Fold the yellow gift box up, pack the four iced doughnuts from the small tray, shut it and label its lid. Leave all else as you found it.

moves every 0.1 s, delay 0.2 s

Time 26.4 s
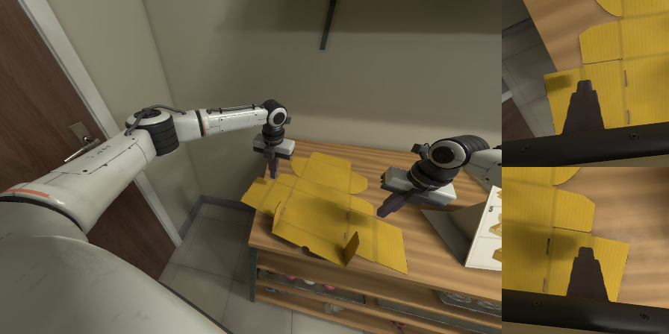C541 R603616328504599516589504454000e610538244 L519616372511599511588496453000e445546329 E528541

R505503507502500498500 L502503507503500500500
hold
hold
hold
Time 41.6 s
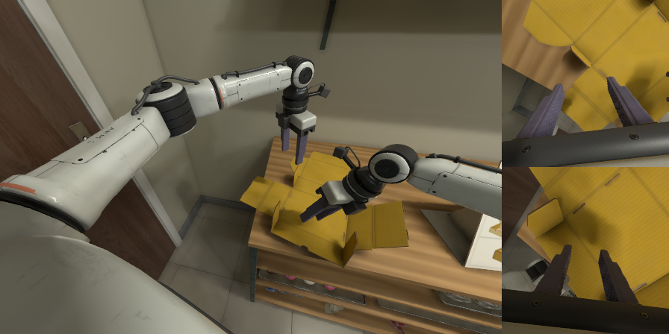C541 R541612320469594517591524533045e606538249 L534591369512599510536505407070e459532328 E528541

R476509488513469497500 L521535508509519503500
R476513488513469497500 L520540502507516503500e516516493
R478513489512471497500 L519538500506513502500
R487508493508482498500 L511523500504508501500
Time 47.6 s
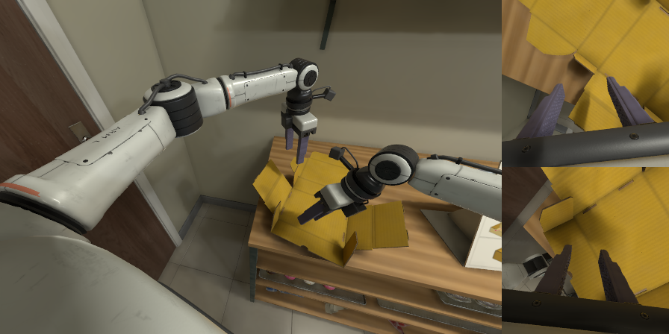C541 R538611319468593518587522544044e606539248 L537592372512598513525509404069e462532327 E528541

R477513488513469496500 L520541502507516503500
R478512489513471497500 L518538501506514502500
R486508493508482499500 L511523500504508501500
R496503497 L504507500
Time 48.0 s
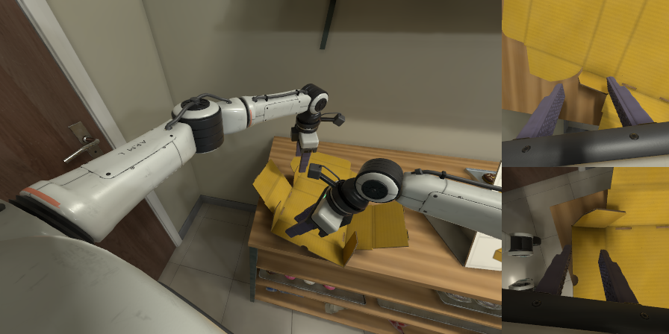C541 R527614313464591520557504582044e605540249 L546607376512597521495521402069e473538323 E528541

hold
R500500500500500500500
R501502500501501499500 L500502500
R501515498507505495500 L498511500
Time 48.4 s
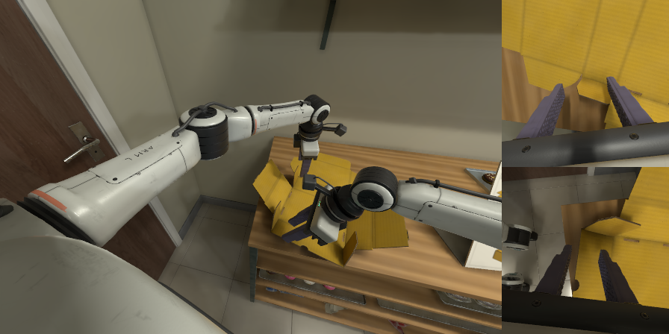C541 R525616312463591520548500588044e605542249 L548610376512597523491524403069e476541322 E528541

R501526497514507492500 L497520499e497506501
R500524499513506493500 L498520498
R502517503509505496500 L498516498
R504509506 L497512496
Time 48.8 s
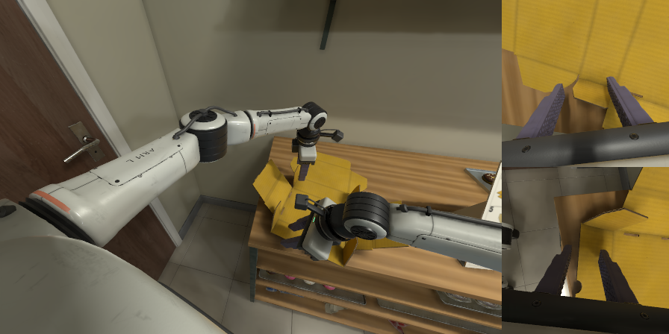C541 R525622311470590532552487584044e606543249 L548615376512597523491524403069e475543322 E528541

R505501508501500499496 L496506494
R505492508499499500500 L497502495
R504486508497498502486 L499501497
R505484510495498503500e499485502 L499501498
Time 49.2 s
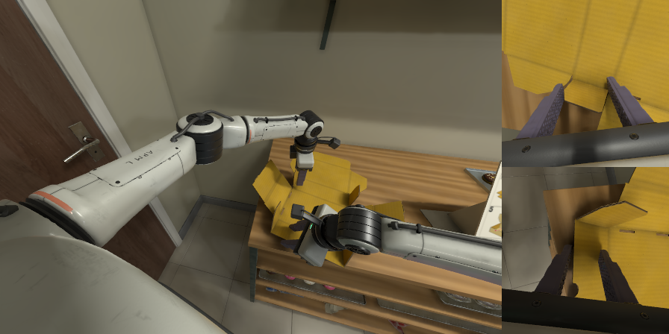C541 R527626314475588540555479581044e605546249 L546620374512597523491524403069e473545323 E528541

R505485511494497503491
R505486511494497503500
R506488513493497504495
R507490515493497504500
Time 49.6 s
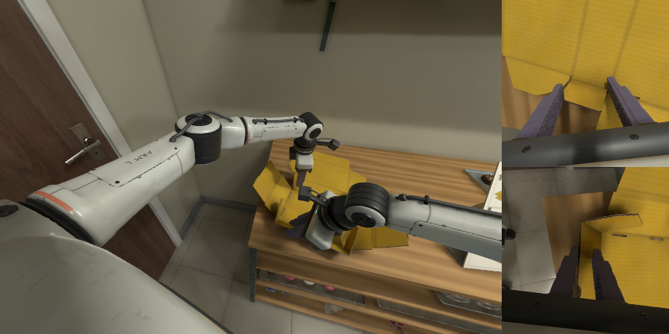C541 R528621316470590533552487584023e605542250 L546621374513596524491525404070e472546323 E528541

R507494516494497504495
R507504513496498502500
R506513510499499500485
R503512506 L499500496
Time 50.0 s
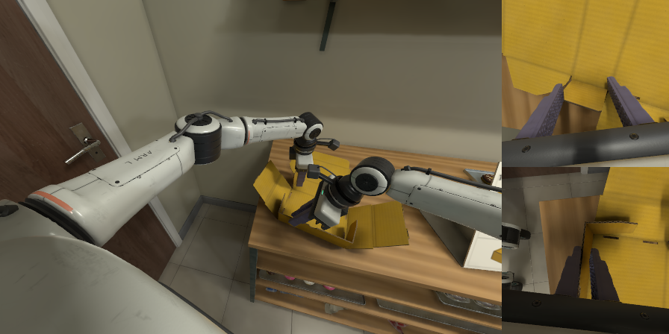C541 R531617322463591520548500588015e603542252 L546621374513596524491525404070e472546323 E528541

R500511500 L498497494
R501510500 L494492489498500501500
R501510500499501500500 L492487484497501502500
L489487480496501503500
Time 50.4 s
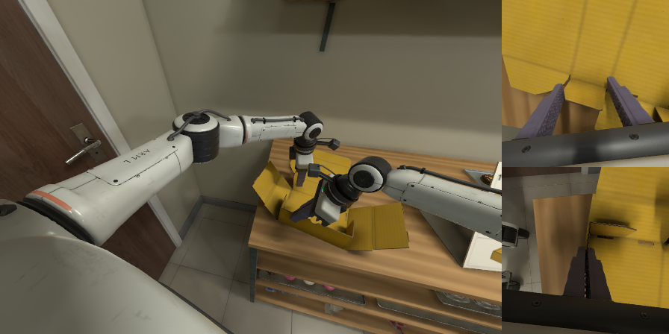C541 R531619325463590520547499589003e602545253 L546620373513596524491525404070e471545324 E528541

L489489478495501503500
L488492476494505504500
L486495476492510506500
L484499475491516507500
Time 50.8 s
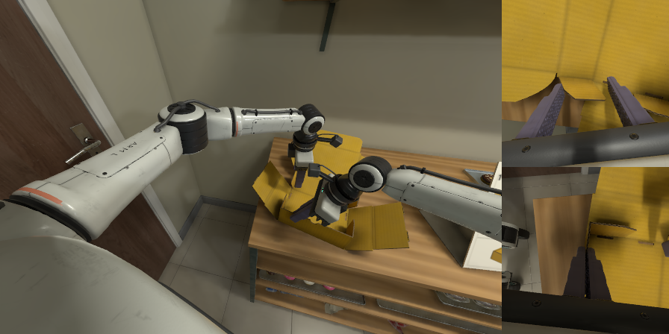C541 R531619325462590520547500588003e602545253 L541613365510598520488521403070e465541327 E528541

L483503475491519508500
L481508474490518508500
R501510500499501500515 L482512476490516506500
L488511485493510504500
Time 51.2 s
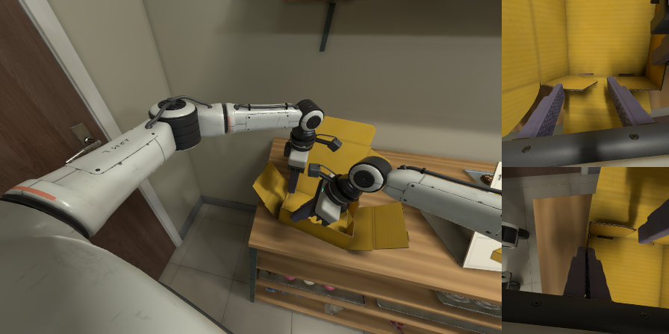C541 R532619325462590520547500588003e602545253 L536611356505599510466511406070e461540328 E528541

hold
hold
R500498501 L500505500
R500479500
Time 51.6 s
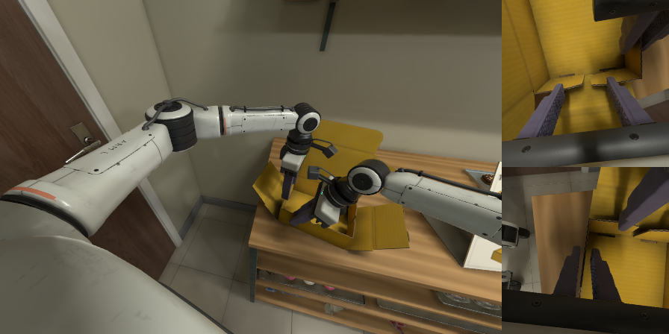C541 R532621324463591520547500588018e602545253 L531613349501600501452501412069e458541328 E528541

R503462497499503500504
R517470481494514503500e520480481
R532487464489526507506e533486462 Le502498500
R540495458487531509500e536494452
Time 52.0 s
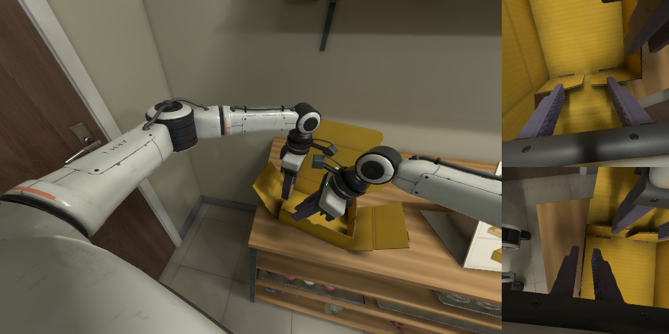C541 R533610323463591520552502586022e603541252 L531613349501600501452501412069e459541328 E528541

R543498458486532510509e533498447
R549504463486531510500e528502445
R554509468486530510508e522505445 Le502502500
R556512470487530511500e516506447
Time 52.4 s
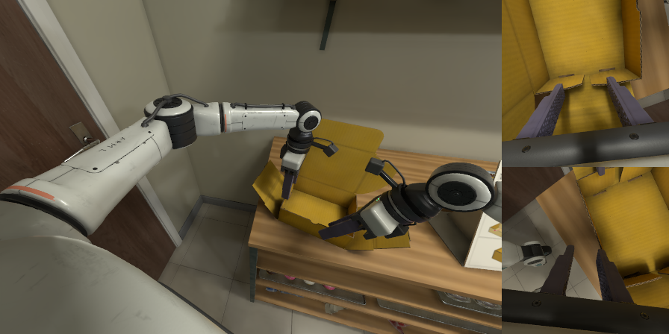C541 R551607305461589522583524551037e618537232 L531613349501600500452501412069e459539328 E528541

R556511472487529511505
R557511476487529512500
R558510484487528514500
R558510494488526516500
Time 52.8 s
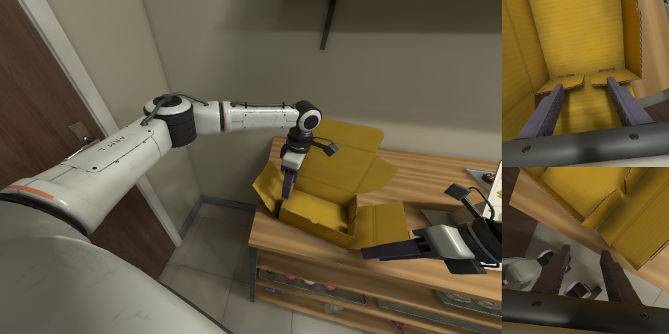C541 R576611292456587524589545503050e626539208 L531612349500600501452501412069e459538328 E528541

R555510505491524517491
R540510524497514514500e498510520
R523509541502504510482e495513543
R514509547504500508500e490517550
